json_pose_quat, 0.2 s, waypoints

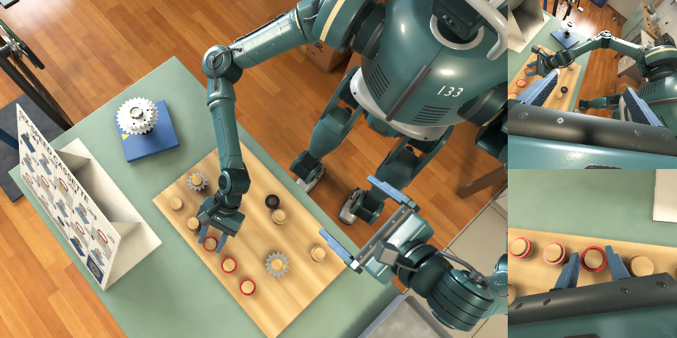R 608 -184 42, 67 11 -74, 17 -99 1, 42. L 443 33 449, -26 -81 -53, -95 11 30, 110. Base. Camera 665 -16 1084, -27 -18 -95, -61 80 2
{"right": {"position": [0.608, -0.184, 0.042], "rotation": [0.026, -0.929, -0.081, -0.361], "gripper": 0.042}, "left": {"position": [0.443, 0.033, 0.449], "rotation": [0.437, 0.633, -0.603, 0.212], "gripper": 0.110}, "base": [0.000, 0.000, 0.000]}

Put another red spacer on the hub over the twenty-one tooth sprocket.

{"right": {"position": [0.598, -0.204, 0.102], "rotation": [0.026, -0.929, -0.081, -0.360], "gripper": 0.031}, "base": [-0.001, 0.000, 0.000]}
